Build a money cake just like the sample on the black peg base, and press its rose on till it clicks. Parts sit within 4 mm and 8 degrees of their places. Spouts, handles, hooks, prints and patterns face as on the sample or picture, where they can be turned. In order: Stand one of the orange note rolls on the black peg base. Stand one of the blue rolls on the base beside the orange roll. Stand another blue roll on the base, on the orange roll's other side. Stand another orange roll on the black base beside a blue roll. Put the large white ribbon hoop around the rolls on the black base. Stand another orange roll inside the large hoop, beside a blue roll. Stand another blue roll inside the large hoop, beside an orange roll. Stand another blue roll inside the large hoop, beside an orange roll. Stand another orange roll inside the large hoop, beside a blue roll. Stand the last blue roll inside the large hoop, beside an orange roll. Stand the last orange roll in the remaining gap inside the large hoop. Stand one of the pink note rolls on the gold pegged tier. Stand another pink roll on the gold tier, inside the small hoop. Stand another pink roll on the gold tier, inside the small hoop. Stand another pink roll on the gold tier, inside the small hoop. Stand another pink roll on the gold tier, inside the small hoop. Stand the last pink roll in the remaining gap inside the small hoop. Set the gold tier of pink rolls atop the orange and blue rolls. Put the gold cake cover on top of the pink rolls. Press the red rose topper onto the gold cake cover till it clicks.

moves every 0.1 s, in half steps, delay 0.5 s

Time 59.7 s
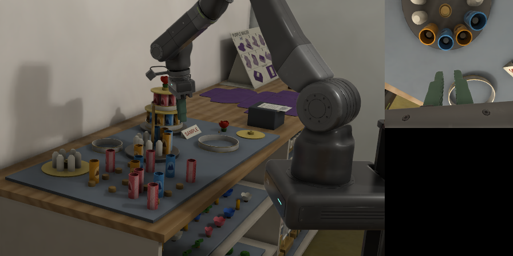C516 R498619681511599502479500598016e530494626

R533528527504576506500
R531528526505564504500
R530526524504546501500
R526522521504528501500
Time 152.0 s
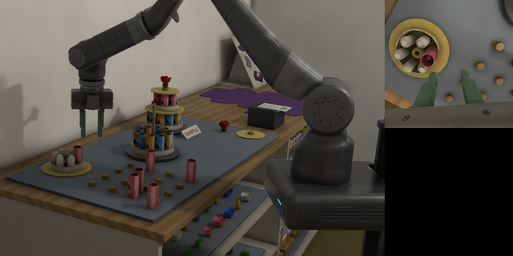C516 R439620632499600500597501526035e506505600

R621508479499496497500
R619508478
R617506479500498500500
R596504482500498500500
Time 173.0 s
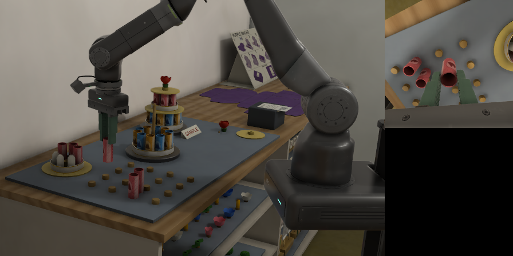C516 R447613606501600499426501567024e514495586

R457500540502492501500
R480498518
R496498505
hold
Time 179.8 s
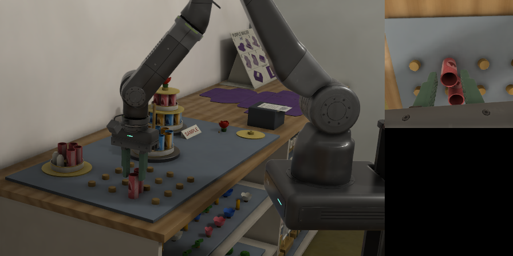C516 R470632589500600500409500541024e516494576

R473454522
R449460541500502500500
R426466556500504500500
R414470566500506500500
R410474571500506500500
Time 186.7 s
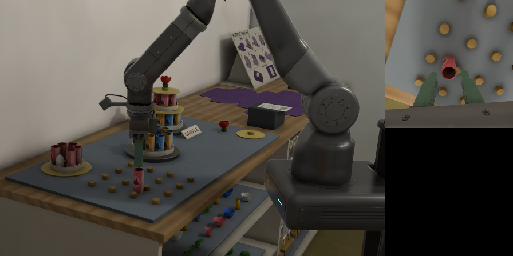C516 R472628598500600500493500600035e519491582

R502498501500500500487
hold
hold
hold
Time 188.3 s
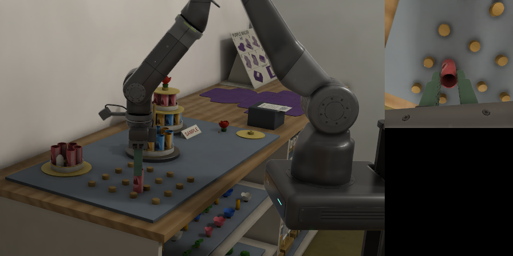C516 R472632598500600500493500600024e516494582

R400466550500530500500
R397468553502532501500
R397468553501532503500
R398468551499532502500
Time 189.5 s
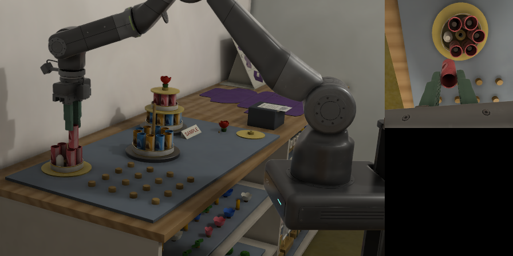C516 R420611624501600500544500590024e499513595

hold
hold
R501514498
R501532498
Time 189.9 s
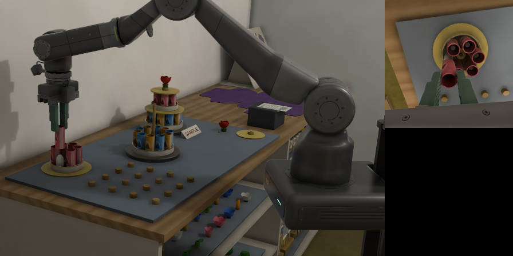C516 R414614627500600500550500586024e495519597

R501546498
R501550498
R503542499
R503534499
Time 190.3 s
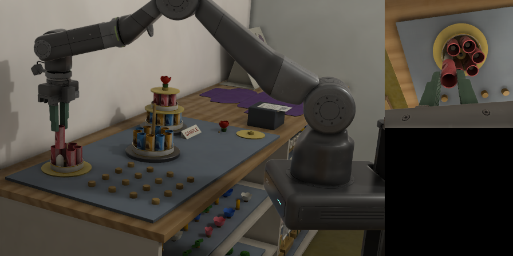C516 R414615627500600500550500587024e494520597

R503528499
R503524499500502500507
R503514499
hold
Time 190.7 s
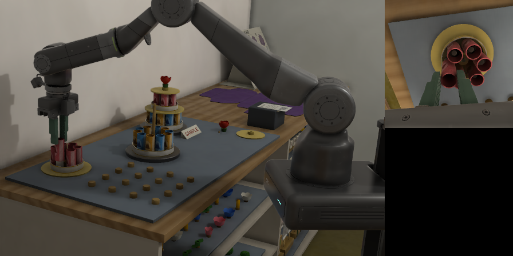C516 R414626627500600500550500587024e492525597

hold
hold
hold
hold
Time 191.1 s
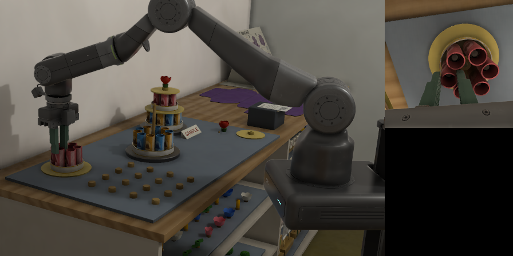C516 R414631627500600500551500586024e490527597

hold
R503484499
R504470501
R508468512
R513476522502500501540
R517484530500500500540
R517492528500500500540
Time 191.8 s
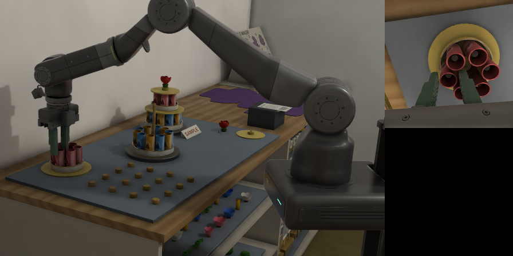C516 R414631627500600500551500586031e490527597

R513498518500500500540
R505498504500500500540
R501498498500500500537
hold
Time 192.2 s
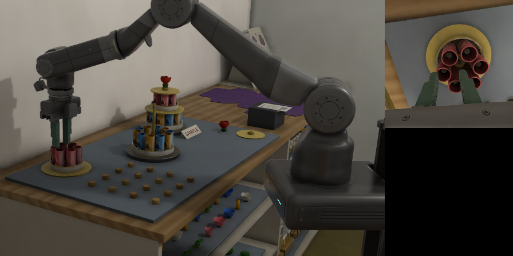C516 R416625630500600500551500586031e493523599

R503498499
hold
hold
R501514498
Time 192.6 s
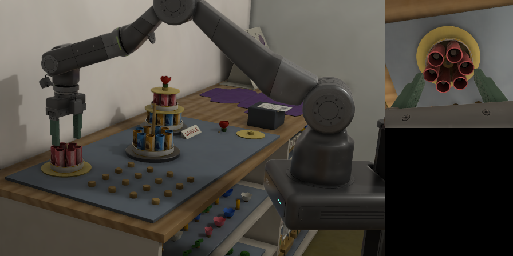C516 R418625633500600500551500586093e493523601

R501532498
R501546498500502500500
R503546499
R503540499
R503528499
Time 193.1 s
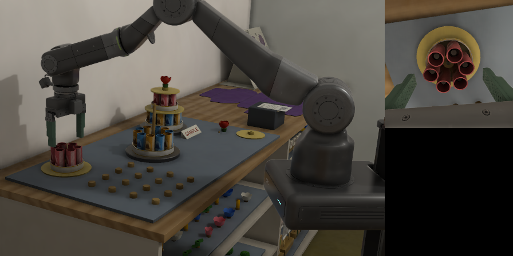C516 R418625633500600500551500586102e493523601

R503514499
hold
hold
R501496498502500501478
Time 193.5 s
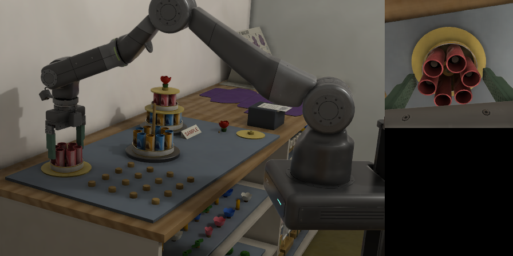C516 R418635633500600500552500586102e491528601

hold
R503498499500500500500
hold
hold
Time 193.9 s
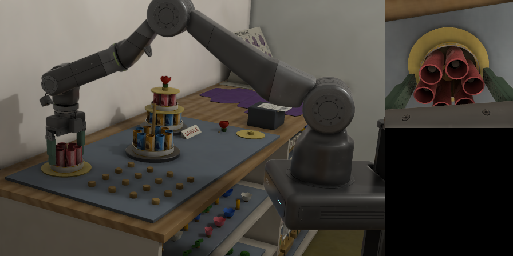C516 R418638633500600500552500586102e490530602

hold
hold
R501498498500500500507
hold
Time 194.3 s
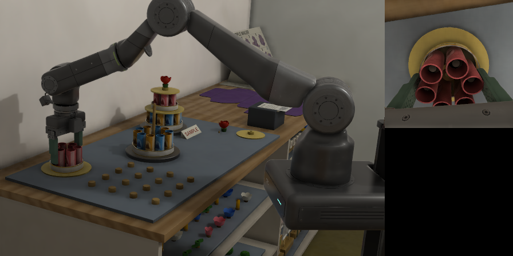C516 R418638633500600500552500586083e490530601

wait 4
R503478499
R503454499
R504420500
R508398501500496500500
R527396514500492500500
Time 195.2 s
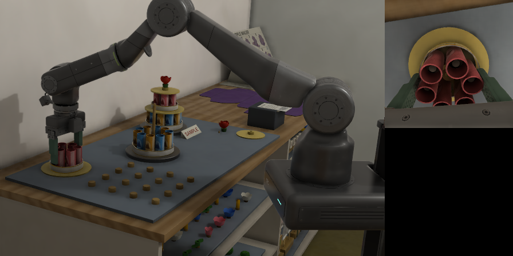C516 R418638633500600500552500586083e490530601

R550408531500486500500
R573426551500482500500
R588444561500480500500
R597454566500480500500
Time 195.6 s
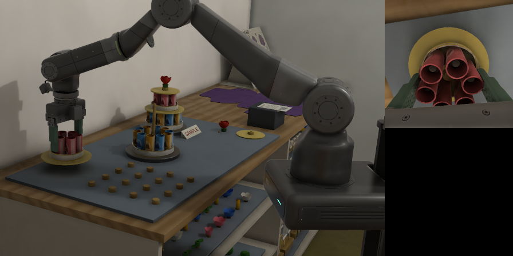C516 R418623634500600500551500586083e494521601

R597456566501478498500
R600456565501478498500
R598456564501480498500
R599456567500480500500
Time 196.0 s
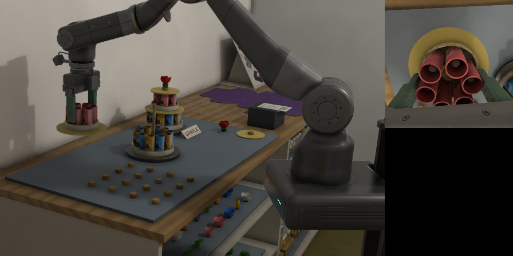C516 R430608642499600500541500591083e503510603

R597460566500478500500
R590468561501480498500
R579480553501482498500
R553502535501486498500
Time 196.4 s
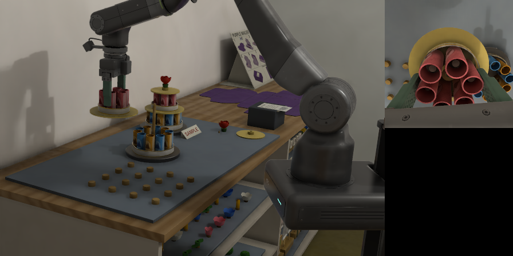C516 R453598659500600500524500597083e520495611

R530518517502492501500
R513516505502496501500
R504504500
R501498498
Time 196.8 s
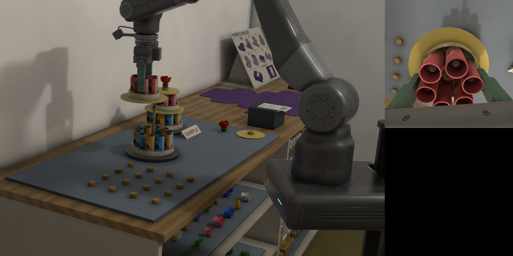C516 R470591671500600500511500599083e529490615

hold
hold
R501504498
R501514498
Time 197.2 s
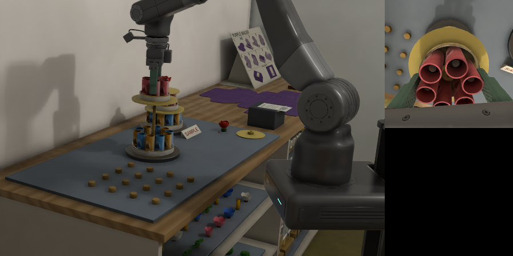C516 R476594675500600500505500600083e532489617

R503520499
R503522499
R503526499
R503530497
R503538497
R501548498500500500500
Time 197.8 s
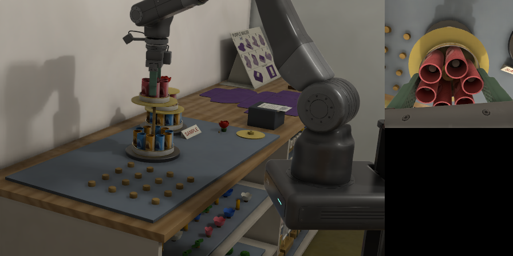C516 R476597675500600500505500600083e531490618

R501556498
R503556499
R503548499
R503534499500500500513
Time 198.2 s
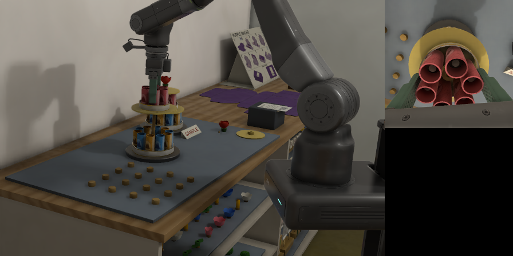C516 R476603675500600500505500600083e529492620

R503518499
hold
hold
hold
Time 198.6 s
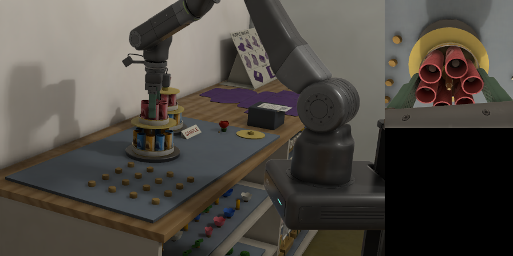C516 R476615675500600500505500600083e524498623

hold
hold
hold
R501472498
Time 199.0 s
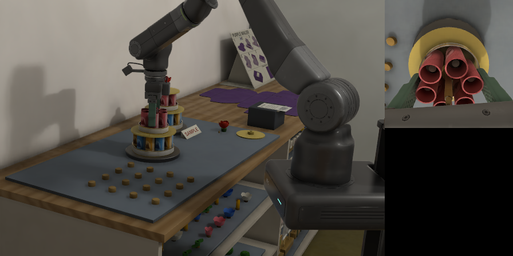C516 R476619675500600500505500600091e523499624

R501442498
R504412500
R513400505500500500460
R534424523500500500460
R557464542500500500460
R578506559
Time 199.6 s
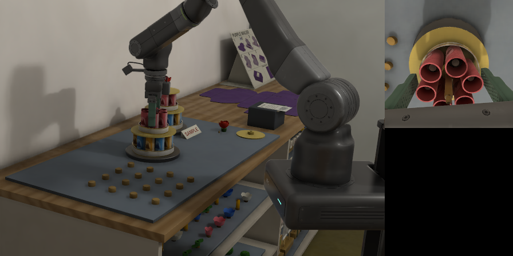C516 R476615675500600500505500600096e525496622

R590532568500500500463
R594546569
R594546569
R594546569
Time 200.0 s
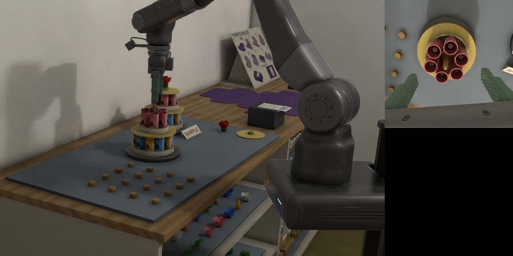C516 R479599677500600500505500600096e532490620

R594546569
R593546571
R593544571
R593544571
